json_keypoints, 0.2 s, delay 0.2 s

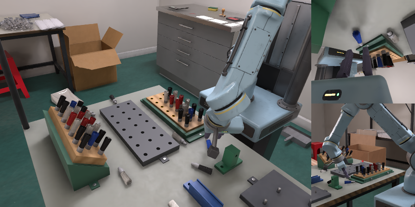R 425 180 856, -23 -35 -91, 83 -56 0, 25. Base. Camera 879 525 1307, -49 -69 -53, -83 56 3
{"arm": {"points": [453.4, 222.1, 965.4, 406.5, 193.1, 856.4, 443.9, 167.9, 856.4]}, "base": [0.0, 0.0, 0.000]}

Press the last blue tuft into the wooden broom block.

{"arm": {"points": [447.3, 212.2, 930.4, 400.3, 183.1, 821.5, 437.7, 157.9, 821.5]}, "base": [0.0, -0.1, 0.000]}
